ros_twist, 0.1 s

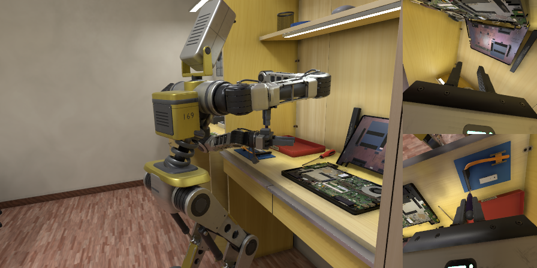R 393 -51 166, 1 0 -100, 39 92 1, 13. L 260 -274 139, 46 -89 0, 89 46 0, 36. Base. Camera -572 -837 399, 58 78 -22, 80 -60 -5

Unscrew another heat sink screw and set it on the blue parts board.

right_twist: {linear: {x: -0.079, y: -0.265, z: -0.004}, angular: {x: 0.05, y: 0.01, z: -1.14}}
right_gripper: {position: 0.000}
left_twist: {linear: {x: 0.000, y: 0.000, z: 0.000}, angular: {x: 0.00, y: 0.00, z: 0.00}}
left_gripper: {position: 0.036}
cmd_vel: {linear: {x: 0.000, y: 0.000}, angular: {z: 0.00}}
